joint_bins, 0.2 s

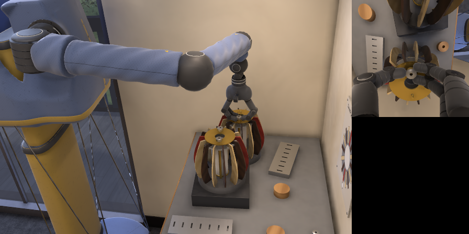R joints 85 12 -96 87 -83 -5 -1, 759 89 219, 0 0 -100, -97 23 0, 13, tips 0 -20 159, 15 15 159, -15 16 159. Torso joints 888. Base. Camera 779 -1312 1071, -19 84 -51, 98 16 -10

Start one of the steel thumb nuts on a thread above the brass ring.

129 129 126 129 131 129 195 0 128 128 128 128 128 128 128 128 128 130 128 128 128
